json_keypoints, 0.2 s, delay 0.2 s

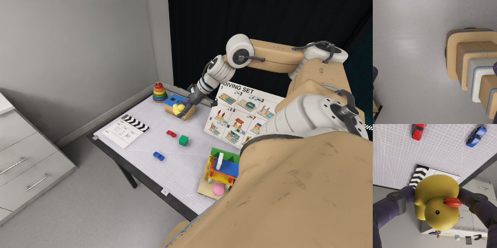R 392 -410 984, 51 25 -82, -44 90 0, 43, tips 0 -30 146, 0 30 147. L 404 355 1135, 0 0 -100, 0 -100 0, 126, tips 0 75 146, 0 -74 147. Base. Head -50 45. Camera 73 -63 1374, 45 -54 -71, -77 -64 0
{"right": {"points": [330.5, -440.4, 1082.0, 406.1, -438.4, 983.7, 378.4, -382.0, 983.6], "thumb": [0.0, -29.6, 146.1], "index": [0.0, 29.8, 147.0]}, "left": {"points": [404.7, 355.1, 1255.2, 404.4, 282.2, 1135.2, 404.4, 428.3, 1135.2], "thumb": [0.0, 74.6, 146.0], "index": [0.0, -74.0, 146.6]}, "base": [0.0, 0.0, 0.000], "head": [-0.871, 0.784]}

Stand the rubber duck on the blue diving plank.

{"right": {"points": [332.1, -441.8, 1081.2, 406.8, -438.0, 982.9, 380.9, -385.5, 982.7], "thumb": [0.0, -27.6, 145.6], "index": [0.0, 27.0, 146.5]}, "left": {"points": [406.5, 353.6, 1255.2, 406.2, 280.6, 1135.2, 406.1, 426.7, 1135.2]}, "base": [-5.0, 5.1, -0.017], "head": [-0.868, 0.783]}
